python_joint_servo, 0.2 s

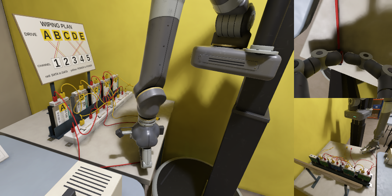R joints -79 63 -5 114 12 6 104, 187 398 15, 5 -4 -100, 74 -67 6, 2, tips 0 -14 158, 30 121 160, 0 11 160, -30 123 158. Torso joints 864. Base. Camera -53 755 454, 52 -76 -39, -80 -59 8
arm.servo_j([-1.383, 1.100, -0.087, 1.985, 0.211, 0.106, 1.821])
arm.gripper.move(0.002)
arm.move_thumb(0.000, -0.014, 0.158)
arm.move_index(0.030, 0.121, 0.160)
arm.move_middle(0.000, 0.011, 0.160)
arm.move_ring(-0.030, 0.123, 0.158)
torso.move(0.864)
base.move(0.000, 0.000, 0.000)

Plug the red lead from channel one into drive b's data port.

arm.servo_j([-1.391, 1.106, -0.087, 1.979, 0.215, 0.107, 1.825])
arm.gripper.move(0.003)
arm.move_index(0.030, 0.124, 0.157)
arm.move_middle(0.000, 0.012, 0.161)
arm.move_ring(-0.030, 0.125, 0.157)
